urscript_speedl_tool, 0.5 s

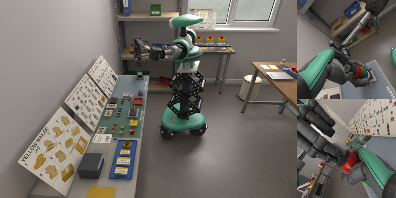R -71 749 1819, 75 3 -66, -67 0 -75, 26, tips 15 21 124, 21 60 125, 4 63 125, -12 60 122, -28 71 109. L -102 683 1849, 0 100 -1, 5 -1 -100, 26, tips 18 -27 124, 24 -69 125, 6 -67 124, -10 -42 56, -22 -42 51. Base. Camera 942, -1 55 84, 100 1 0

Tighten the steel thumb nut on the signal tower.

speedl(in_tool([0.000, 0.000, 0.000, 0.00, 0.00, 0.00]), a=5) # right
rq_move(199) # right
set_thumb([0.000, 0.000, 0.000]) # right
set_index([0.000, 0.005, 0.000]) # right
set_middle([0.000, -0.015, 0.000]) # right
set_ring([0.000, -0.012, 0.000]) # right
set_little([0.000, 0.000, 0.000]) # right
speedl(in_tool([0.001, -0.001, 0.000, 0.00, 0.01, -1.89]), a=5) # left
rq_move(178) # left
set_thumb([-0.004, 0.002, 0.000]) # left
set_index([0.000, 0.000, 0.000]) # left
set_middle([0.000, -0.005, 0.002]) # left
set_ring([0.000, 0.002, 0.012]) # left
set_little([0.000, 0.001, 0.009]) # left
set_base([0.000, 0.000, 0.000])
